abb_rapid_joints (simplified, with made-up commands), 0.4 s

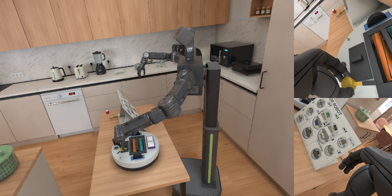R joints 89 70 -81 85 115 -72 -47, 531 -351 1169, 0 0 -100, 50 86 0, 45, tips 13 10 104, 20 68 105, 6 68 105, -8 34 56, -18 33 50. L joints 62 82 -89 76 133 -47 -75, 451 488 966, -1 0 -100, -70 72 1, 16, tips 12 -23 105, 20 -52 106, 5 -52 105, -9 -36 47, -18 -35 43. Torso joints 843. Base. Camera 24 1245 1661, 26 -87 -41, -96 -24 -11
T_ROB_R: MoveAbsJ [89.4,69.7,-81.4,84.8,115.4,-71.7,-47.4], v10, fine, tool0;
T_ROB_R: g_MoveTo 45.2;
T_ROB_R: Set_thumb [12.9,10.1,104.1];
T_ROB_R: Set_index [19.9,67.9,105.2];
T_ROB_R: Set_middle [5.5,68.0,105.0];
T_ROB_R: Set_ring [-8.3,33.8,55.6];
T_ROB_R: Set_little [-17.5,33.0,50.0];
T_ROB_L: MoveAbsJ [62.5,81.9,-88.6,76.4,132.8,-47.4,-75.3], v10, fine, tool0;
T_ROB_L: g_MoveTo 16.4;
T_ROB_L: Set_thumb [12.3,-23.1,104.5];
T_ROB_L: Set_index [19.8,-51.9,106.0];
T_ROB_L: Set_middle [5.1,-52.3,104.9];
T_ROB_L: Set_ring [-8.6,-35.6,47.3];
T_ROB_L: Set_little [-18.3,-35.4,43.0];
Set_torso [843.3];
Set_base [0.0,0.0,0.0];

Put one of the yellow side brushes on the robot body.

T_ROB_R: MoveAbsJ [89.3,69.8,-81.4,84.9,115.4,-71.6,-47.4], v10, fine, tool0;
T_ROB_R: g_MoveTo 45.5;
T_ROB_R: Set_thumb [13.0,9.6,104.2];
T_ROB_R: Set_index [19.9,68.0,105.2];
T_ROB_R: Set_middle [5.5,67.7,105.0];
T_ROB_R: Set_ring [-8.3,33.8,55.7];
T_ROB_R: Set_little [-17.9,33.1,49.3];
T_ROB_L: MoveAbsJ [62.0,78.1,-91.0,65.8,138.6,-46.4,-79.0], v150, fine, tool0;
T_ROB_L: g_MoveTo 1.7;
T_ROB_L: Set_thumb [13.3,-34.5,101.8];
T_ROB_L: Set_index [18.5,-43.9,103.6];
T_ROB_L: Set_middle [5.0,-47.6,103.1];
T_ROB_L: Set_ring [-8.9,-35.0,47.0];
T_ROB_L: Set_little [-18.0,-35.4,43.0];
Set_base [0.0,-0.1,0.0];
